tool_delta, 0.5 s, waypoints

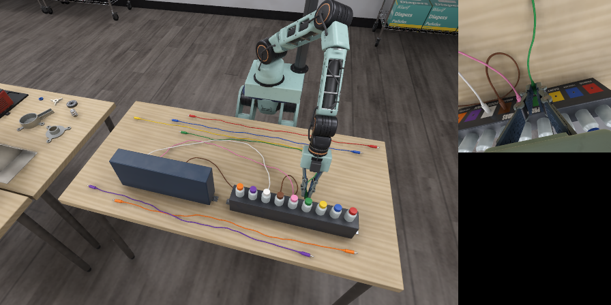R 269 875 557, -7 96 -27, 97 0 -25, 11. Base. Camera 936, -2 75 66, 100 3 0

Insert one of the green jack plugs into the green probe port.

R498501502501499501490 B500500500
